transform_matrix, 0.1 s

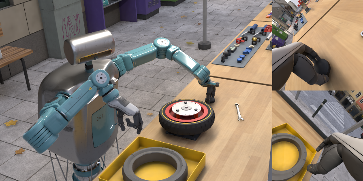R 448 -259 271, 0 0 -100, 100 -1 0, 32, tips 16 15 124, 15 79 126, 6 44 74. L 508 537 16, 0 0 -100, 0 -100 0, 49, tips 15 -12 124, 21 -76 125, 4 -76 125. Base. Camera 1066 -1297 1020, -44 78 -44, 89 45 -8
right matrix: 0.008 1.000 0.001 0.448 1.000 -0.008 0.001 -0.259 0.001 0.001 -1.000 0.271; gripper: 0.032; thumb: 0.016 0.015 0.124; index: 0.015 0.079 0.126; middle: 0.006 0.044 0.074
left matrix: 1.000 0.002 -0.001 0.508 0.002 -1.000 0.002 0.537 -0.001 -0.002 -1.000 0.016; gripper: 0.049; thumb: 0.015 -0.012 0.124; index: 0.021 -0.076 0.125; middle: 0.004 -0.076 0.125
base: 0.000 0.000 0.000

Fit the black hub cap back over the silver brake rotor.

right gripper: 0.031
left matrix: 1.000 0.002 -0.001 0.508 0.002 -1.000 0.002 0.537 -0.001 -0.002 -1.000 0.023; gripper: 0.034; thumb: 0.016 -0.028 0.122; index: 0.020 -0.065 0.123; middle: 0.004 -0.069 0.124
